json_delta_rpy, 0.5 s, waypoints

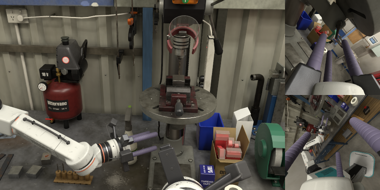R 425 -199 1404, 61 60 -52, 64 -76 -13, 116. L 679 159 1201, 97 -24 0, -12 -52 85, 49. Camera 124 -455 1776, 57 69 -44, 77 -64 0

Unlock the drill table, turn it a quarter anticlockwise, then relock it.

{"right": {"position": {"x": 1.0, "y": -0.3, "z": -0.4}}, "left": {"position": {"x": 56.0, "y": -17.5, "z": -11.7}, "rotation": {"roll": -0.1, "pitch": 0.0, "yaw": -6.2}}}
